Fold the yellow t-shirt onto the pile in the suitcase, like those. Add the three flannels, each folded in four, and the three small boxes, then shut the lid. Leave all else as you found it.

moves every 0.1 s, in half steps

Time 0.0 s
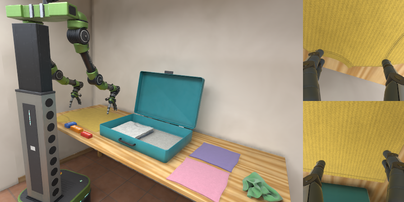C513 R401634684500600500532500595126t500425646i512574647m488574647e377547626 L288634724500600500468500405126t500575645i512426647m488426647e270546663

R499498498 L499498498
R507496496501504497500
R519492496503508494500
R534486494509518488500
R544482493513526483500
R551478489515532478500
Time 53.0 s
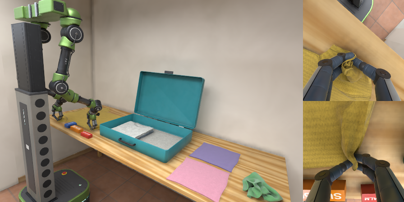C513 R374655610500600500587500451000t500491642i512508644m488508645e340554547 L275654652500600500400500505000t500505641i512493645m488491646e238550605

R505500497t500489503i500510502m500510502 L496500500t500513504i500491502m500493501
R505500497t500488503i500511502m500511502 Lt500514503i500488501m500490501
R505500497i500506501m500507501 Lt500506501i500494500m500495500
R505500497t500495500i500505500m500506500 L498498501t500506500i500494500m500494500
R505500497i500504500 L497498499i500496500
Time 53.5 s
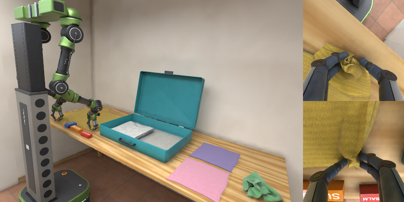C513 R375655609500600500587500451026t500477646i512520647m488520647e340554547 L275654652500600501400500505024t500521646i512480646m488480647e238550605

R505500497t500496500i500505500m500505500 Lt500505500i500495500m500495500
R505500497i500504500 L497500499i500496500
R505500497t500495500i500505500m500505500 Lt500505500i500495500m500495500
L497500499i500496500
R505500497t500495500i500505500m500505500 L497500499t500505500i500495500m500495500
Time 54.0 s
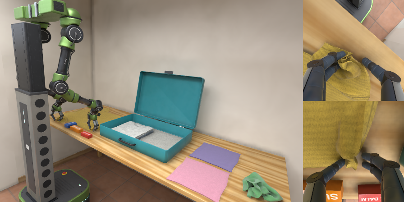C513 R376655609500600500587500451038t500472646i512527647m488527647e339554548 L274654652500600501400500505038t500528646i512473647m488473647e238550604

Lm500496500
R505500497t500495500i500506500m500506500 L497500499t500505500i500494500m500494500
R505500497i500504500m500504500 Li500496500m500496500
R505500497t500494500i500506500m500506500 L496500500t500506500i500494500m500494500
R505500497t500496500i500503500m500503500 Lt500504500i500496500m500496500
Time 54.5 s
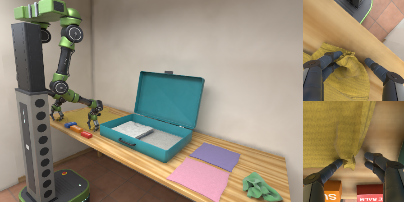C513 R377655608500600500587500451051t500465646i512533647m488533647e339554549 L274654652500600500400500505051t500535646i512467647m488467647e238550604

Rt500494500i500506500m500506500 Lt500506500i500494500m500494500
R505500497t500497500i500504500m500504500 Lt500504500i500496500m500496500
Rt500494500i500506500m500506500 L497498499t500506500i500494500m500494500
R505500497t500496500i500504500 Lt500504500i500496500m500496500
R504500495t500494500i500506500m500506500 L496500500t500505500i500494500m500494500
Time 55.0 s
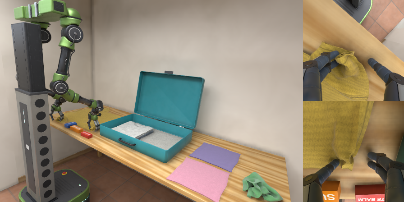C513 R378655608500600500587500451065t500458646i512540647m488540647e339554549 L273654652500600500400500505066t500542646i512459647m488459647e238550603

R504500495i500504500m500504500 Li500496500m500496500
R505498497t500494500i500506500m500506500 Lt500505500i500494500m500494500
R505498497t500496500i500504500 L497500499i500496500m500496500
Rt500494500i500506500m500506500 Lt500506500i500494500m500494500
R503500498t500496500 L497498499i500496500m500496500
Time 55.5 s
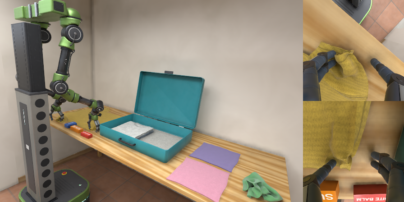C513 R379655607500600500587500451080t500451646i512547647m488548647e339554550 L273654652500600500400500505080t500549646i512452647m488452647e239550602

hold
hold
R502500499
L500500500
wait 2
R497486502 L500488500
R493474504t500505500i500497500m500497500 L500474500
